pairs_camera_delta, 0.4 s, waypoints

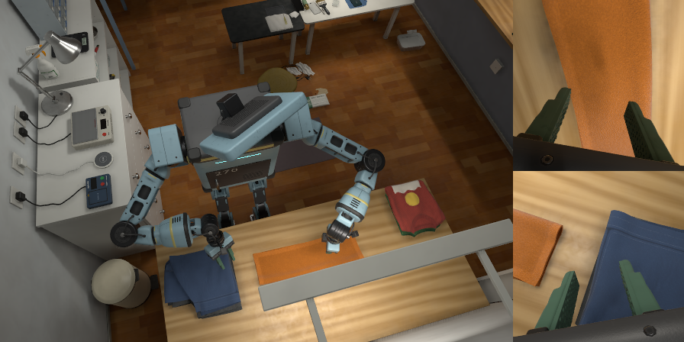R -122 378 1439, 29 81 51, -73 53 -43, 46. L 319 322 1524, 1 43 90, -12 90 -43, 60. Base. Camera 2414, -1 -44 -90

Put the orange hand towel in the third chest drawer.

R: position x=-15 y=+13 z=-11 rotation rx=+2.2 ry=+7.2 rz=+8.2 | L: position x=-30 y=+20 z=+4 rotation rx=+0.1 ry=+11.0 rz=+22.9 grip=+4 | base forward=+0 left=+0 turn_left=+0.0
